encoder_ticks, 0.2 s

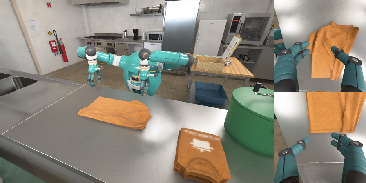R joints 125 69 -74 97 110 -101 58, 497 -191 161, 0 0 -100, 100 0 0, 59, tips 0 -38 146, 12 37 146, -12 37 147. L joints 127 68 -77 96 -68 100 58, 498 183 162, 0 0 -100, 100 1 0, 58, tips 0 38 146, 12 -37 147, -12 -37 147. Torso joints 408. Base. Camera 1237 402 576, -83 -30 -48, -34 94 -1
3465,2835,1206,3147,3303,896,2703,59,0,-38,146,12,37,146,-12,37,147,3494,2827,1169,3142,1270,3181,2709,58,0,38,146,12,-37,147,-12,-37,147,408,0,0,2048

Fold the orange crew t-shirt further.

3460,2844,1208,3167,3304,902,2712,57,0,-37,146,12,36,146,-12,37,147,3493,2828,1172,3164,1272,3175,2717,57,0,37,146,12,-36,147,-12,-37,147,408,0,0,2048
